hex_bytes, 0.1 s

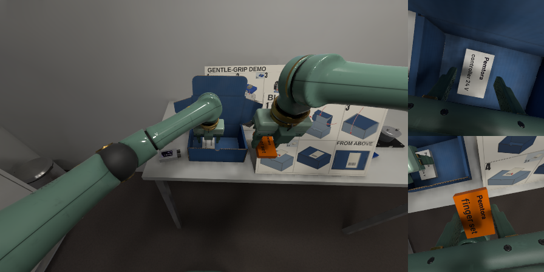R 173 311 282, 0 98 22, 100 1 -1, 49. L 19 459 437, 2 97 25, 100 -1 -3, 66. Base. Head 0 45. Camera 511, 0 70 71, 100 0 0

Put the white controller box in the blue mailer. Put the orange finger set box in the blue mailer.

800800800800800800A548197D67158068018565F4800800800800800
